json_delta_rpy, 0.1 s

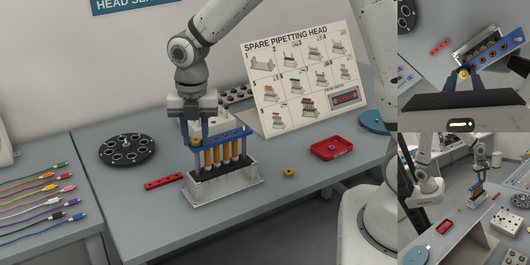R 507 -99 172, 0 0 -100, -97 -24 0, 32. Base. Camera 234 622 665, 29 -80 -52, -95 -31 -6

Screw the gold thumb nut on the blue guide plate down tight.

{"arm": {"position": {"x": -0.9, "y": 0.2, "z": -0.2}, "rotation": {"roll": 0.0, "pitch": 0.0, "yaw": 11.4}}}
